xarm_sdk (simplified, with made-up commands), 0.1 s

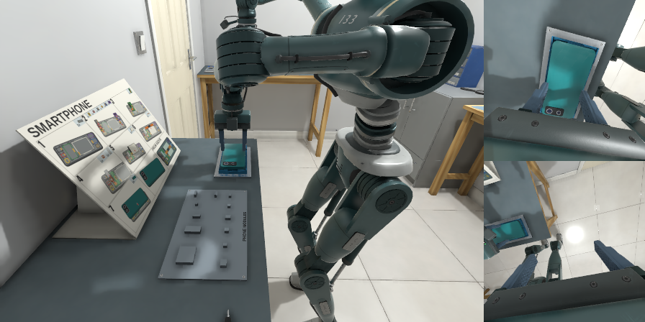R 360 -290 1131, 0 0 -100, 0 -100 0, 110. L 397 -12 910, -1 0 -100, -100 -1 1, 60. Base. Camera 346 716 1280, 3 -86 -50, -100 -3 0
right.set_servo_cartesian([360.5, -289.7, 1130.5, -180.0, 0.1, -0.1])
right.set_gripper_position(850)
left.set_servo_cartesian([396.8, -12.5, 909.8, 179.7, 0.0, -89.3])
left.set_gripper_position(465)
base.move(0.0, 0.0, 0.0)

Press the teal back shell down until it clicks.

right.set_servo_cartesian([359.5, -289.4, 1131.5, -180.0, 0.0, 0.0])
left.set_servo_cartesian([395.6, -11.7, 957.8, 179.7, 0.0, -89.3])
left.set_gripper_position(774)
base.move(-0.2, 0.2, 0.0)
